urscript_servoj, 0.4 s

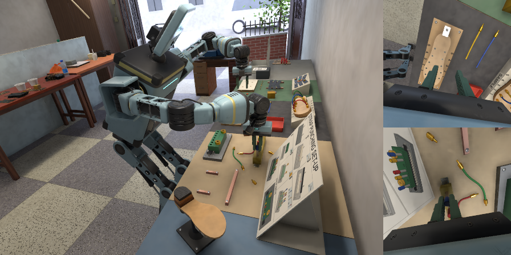R joints 119 23 -95 67 -89 84 -46, 631 -166 859, 1 1 -100, -100 0 -1, 12. L joints -21 120 51 110 106 -80 -41, 475 348 953, 0 1 -100, 99 13 0, 43. Torso joints 372. Base. Camera 732 -1025 1443, -37 80 -47, 93 36 -12
servoj([2.0733, 0.4077, -1.6624, 1.1723, -1.5453, 1.4682, -0.8039]) # right
rq_move(226) # right
servoj([-0.3743, 2.0965, 0.8860, 1.9135, 1.8451, -1.3991, -0.7119]) # left
rq_move(156) # left
set_torso([0.372])
set_base([0.000, 0.000, 0.0000])

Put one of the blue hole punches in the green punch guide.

servoj([2.1655, 0.4960, -1.6215, 1.3883, -1.5024, 1.5601, -0.6772]) # right
rq_move(233) # right
